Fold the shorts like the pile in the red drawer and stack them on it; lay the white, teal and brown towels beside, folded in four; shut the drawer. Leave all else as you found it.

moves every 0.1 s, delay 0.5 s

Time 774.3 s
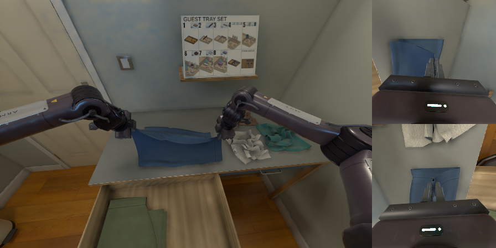C543 R545627360496597526515526405008e601558292 L434607356493582557489443581003e381542271 E500543

R497499487 L497499489500501500500e496502493 B511495503
R498500489500501500500 L498499490 B509495502
R498500490 L497500491 B508496502
R498499491 L498499492 B507496502
R499499492 L499498494 B506497501
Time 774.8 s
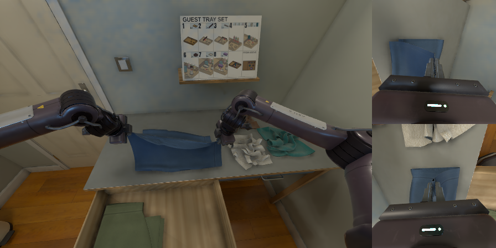C543 R543627352496597526514526404008e603559290 L432607349493582557490443581003e378542266 E500543

R500499494 L499499495 B505498501
R500499496 L499499496 B503499501
R499499497 B502499501
L500499498
hold
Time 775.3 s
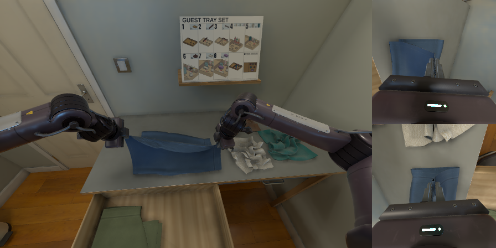C543 R542627347496597526514526404008e605560289 L431607345494582557491443582003e376543262 E500543

hold
hold
hold
hold
hold
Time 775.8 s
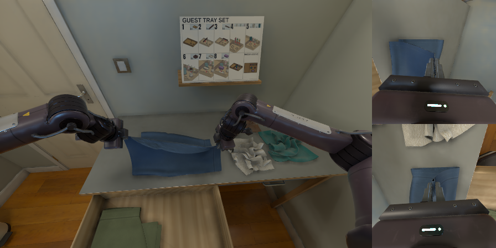C543 R541627346497597526514526404008e605560289 L430607344494582557491443582003e375544261 E500543

R500501503499500500500 L500503507498500500500
R500503508498500500500e492496507 L499507515496500500500
R499505511497500500500e490493509 L499510519495500499500
R499504511497500500500e488493510 L499510518495500499500
R499503510497500499500e487495510 L499508517496500500500
R500502509498500499500e488495509 L500507517496500500500
R500503509497500500500e489494508 L499508517495500500500
R500503510497500500500e488495508 L499508517495500500500
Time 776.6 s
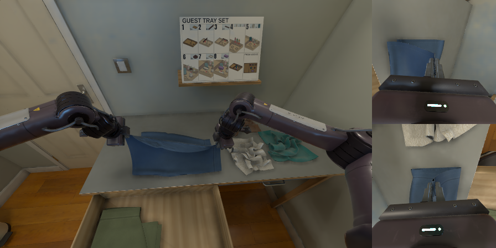C543 R541628349497597523513523404008e604559291 L430609349494584553491446584003e377543265 E500543

R500504511498500500500e485495510 L499508518496500499500
R500504510498500500500e486496509 L499509518496500499500
R499505508498500499500e485496509 L499511516496500500500
R499506508498500499500e484498509 L499512514497500500500
R500506508497500500500e484497509 L499512513497500500500
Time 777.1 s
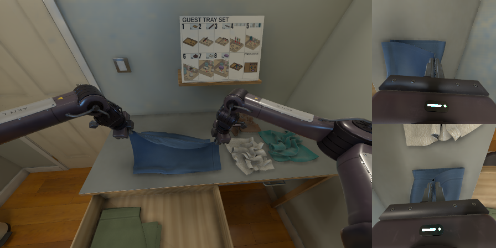C543 R541630355497599517514517402008e598555295 L429615359495589545491455589003e382543274 E500543

R500507507497500500500e484496509 L498513514497500500500
R500507507498500500500e485499509 L499512514497500500500
R499507507498500500500e484500508 L499512514497500500500
R500508507498500499500e481501508 L499513514496500500500
R500507508498500499500e479499508 L499513514496500500500
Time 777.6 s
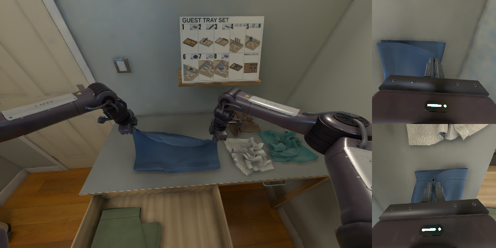C543 R540635360498599512514512402008e591553299 L428622369496593538490462592003e389544282 E500543

R499507507497500500500e478500509 L499512514497500500500
R499507507498500500500e478501508 L499513514497500500500
R500508507498500500500e477500507 L499515513497500500500
R500511507498500500500e474502507 L499517512498500500500
R500512507498500499500 L498520511497500500500
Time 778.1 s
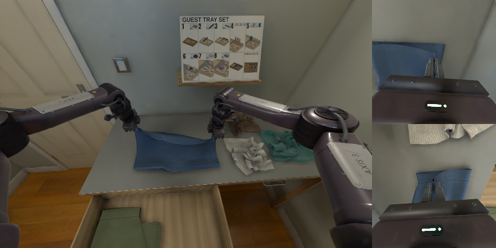C543 R539639365499600507514507401008e583552302 L427629378497595531490469595003e397546290 E500543

R500511506497500499500 L498518513497500499500
R500513505497500499500 L499520512497500500500
R500511505498500500500 L499517511
R500505502499500500500 L500507506e534517508
Le517509504
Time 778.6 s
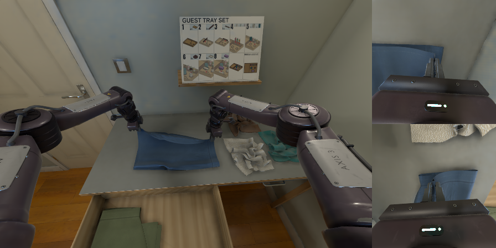C543 R539645370500600501514501401008e573552306 L426640386497597525490475596003e408551298 E500543

L499497495500499500500e509504502
Le508503502
L501499496
hold
hold
